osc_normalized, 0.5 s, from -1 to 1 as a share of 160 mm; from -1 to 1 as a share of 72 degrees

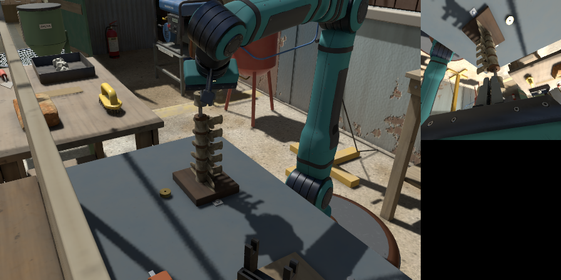R 475 83 267, -15 -56 -82, 96 -27 1, 4. Camera 794 828 579, -36 -81 -46, -91 40 0

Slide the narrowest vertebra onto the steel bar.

[-0.002, -0.001, -0.142, 0.000, 0.000, 0.000, 1.00]
